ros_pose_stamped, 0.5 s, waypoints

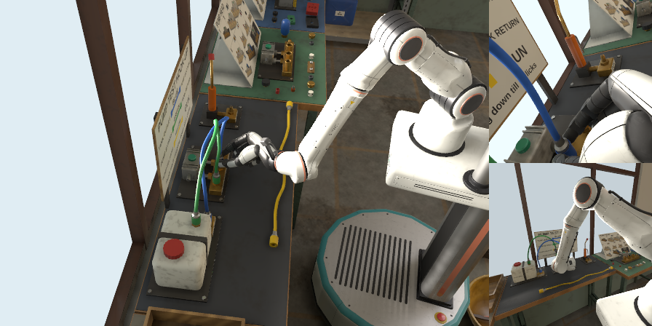R 684 235 74, 81 24 -53, 25 -97 -4, 7, tips 22 47 176, 22 86 177, 9 64 88, -14 62 79, -32 59 71. Camera 352 1202 1115, 18 -67 -72, -95 -30 4
pose: {position: {x: 0.6840, y: 0.2346, z: 0.0741}, orientation: {x: -0.869, y: -0.102, z: -0.478, w: 0.080}}
gripper: {position: 0.0067}
thumb: {thumb_x: 0.0222, thumb_y: 0.0469, thumb_z: 0.1761}
index: {index_x: 0.0221, index_y: 0.0860, index_z: 0.1774}
middle: {middle_x: 0.0090, middle_y: 0.0639, middle_z: 0.0877}
ring: {ring_x: -0.0142, ring_y: 0.0616, ring_z: 0.0787}
little: {little_x: -0.0317, little_y: 0.0593, little_z: 0.0713}

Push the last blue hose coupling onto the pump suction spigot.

pose: {position: {x: 0.6828, y: 0.2343, z: 0.0669}, orientation: {x: -0.870, y: -0.102, z: -0.476, w: 0.080}}
gripper: {position: 0.0000}
thumb: {thumb_x: 0.0236, thumb_y: 0.0707, thumb_z: 0.1683}
index: {index_x: 0.0261, index_y: 0.0630, index_z: 0.1689}
middle: {middle_x: 0.0089, middle_y: 0.0640, middle_z: 0.0889}
ring: {ring_x: -0.0144, ring_y: 0.0619, ring_z: 0.0785}
little: {little_x: -0.0308, little_y: 0.0593, little_z: 0.0723}
